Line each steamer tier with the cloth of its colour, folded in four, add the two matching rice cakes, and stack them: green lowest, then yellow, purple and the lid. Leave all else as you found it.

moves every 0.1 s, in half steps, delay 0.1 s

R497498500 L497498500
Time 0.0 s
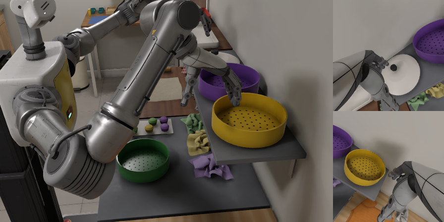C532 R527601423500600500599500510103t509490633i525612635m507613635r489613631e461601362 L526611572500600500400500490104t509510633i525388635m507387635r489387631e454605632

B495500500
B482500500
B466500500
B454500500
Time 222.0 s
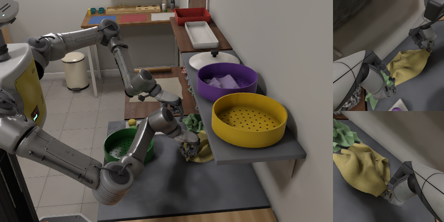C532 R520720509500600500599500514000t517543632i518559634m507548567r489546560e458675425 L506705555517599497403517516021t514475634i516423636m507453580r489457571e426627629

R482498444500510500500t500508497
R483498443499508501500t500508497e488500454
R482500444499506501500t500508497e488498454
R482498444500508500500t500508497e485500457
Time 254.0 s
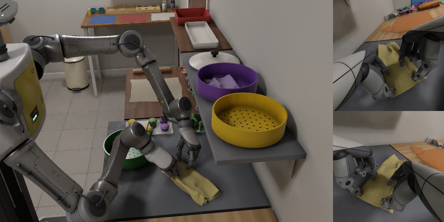C532 R504727495527591530573501432023t514523634i516579635m507547580r489543571e438695417 L515726506476595481437500578024t514477634i516421636m507453580r489457571e460624578

Rt500506499i501493499m500500498r500500498 Lt500493499i500508499m500500498r500500498
Rt500510498i501490498m500500496r500500497 Lt501489499i501511498m500500496r500500497
Rt501510498i501491498r500500497 Lt501489499i501510498r500500497
Rt500507499m500500496r500500497 Lt501492499i501507499m500500497r500500497
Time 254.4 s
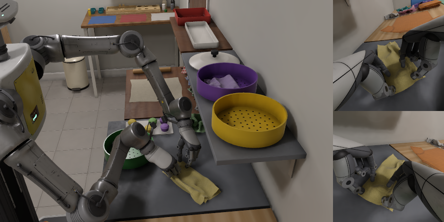C532 R504727495527591530573501432013t515529633i517571634m507547577r489543569e438695417 L515727506476595481437500578013t515471633i517430634m507453577r489457569e460624578

Rt499505500i500496500m500500497r500500497 Lt500494499i500505499m500500497r500500497
Rt499503500i500497500m500500497r500500497 Lt500496499i500504499m500500497r500500497
Rt499503500i500497500m500500497r500500497 Lt500499500i500502500m500500497r500499497
Rt499504499i500496499m500500497r500501497 Lt499499500i500501500m500500497r500499497
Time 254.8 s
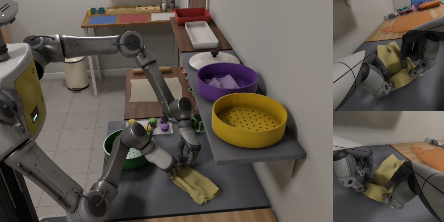C532 R504727495527591530573501432005t516535632i517566634m507547573r489543566e438695417 L515727506476595481437500578003t516464632i518436633m507453573r489456565e460624578

Rt499504499i500496499m500500497r500501497 Lt499499500i500501500m500500497r500499497
Rt499504500m500500497r500501497 Lt500498500i500502500m500499497r500499498
Rt499503500i500497500m500501498r500501498 Lt499497500i500503500r500499498
Rt499502500m500501498 Lt499497500i500503499m500499498
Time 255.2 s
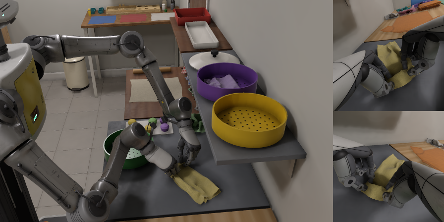C532 R504727495527591530573500432000t517539632i517563633m507547570r489544562e438695417 L515727506476595481437500578001t517462632i518437634m507452569r489455562e460624578

Rt499503500i500497500m500501499r500502499 Lt499496500i500504499r500499499
Rt499503499i500497499m500501499 Lt499497500i500504499
Rt499503499i500497499 Lt499498500
Rt499503499i500497499 Lt499498500i500503500
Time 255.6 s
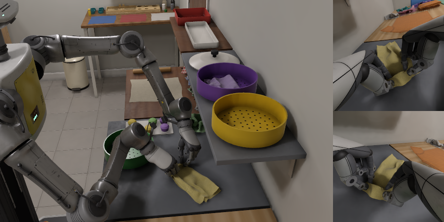C532 R504727495527591530573500432000t517541632i518560633m507548568r489546561e438695417 L515727506476595481437500578000t517458632i518440633m507452568r489454561e460624578

Rt499502500 Lt499498499i500504499
Rt499502500i500498500 Lt500497499
Rt499502500 Lt500497500i501504499
Rt499502500i500497500 Lt500497500
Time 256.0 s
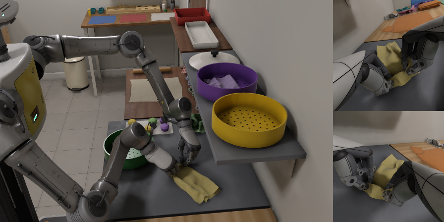C532 R504727495527591530573500432000t517542632i518560633m507548568r489547560e438695417 L515727506476595481437500578000t517458632i518441633m507452568r489454561e460624578

Rt499503499 Lt500497500
Rt500503499i501496499 Lt500496499i501505499
Rt500504499 Lt500496499
Rt500504499 Lt500496499
